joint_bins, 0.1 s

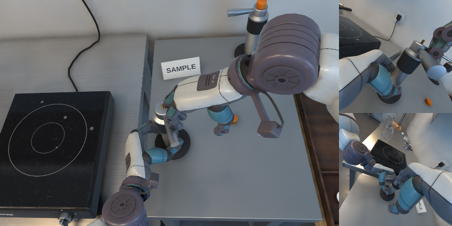R joints 137 7 -81 76 99 -65 -2, 760 276 187, 1 1 -100, 30 95 1, 64, tips 21 15 153, 30 100 154, 5 98 154. L joints -14 106 36 118 17 -30 156, 803 349 55, 57 -65 -50, -76 -65 -1, 36, tips 21 -29 153, 30 -85 155, 6 -87 155. Torso joints 282. Camera 488 292 703, 51 7 -86, -1 -100 -9

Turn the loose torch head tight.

126 122 131 119 130 125 117 139 128 128 128 128 128 128 128 128 128 128 128 128 128 128 128 128 46 128 128 128 128 128 128 128 128 128 128
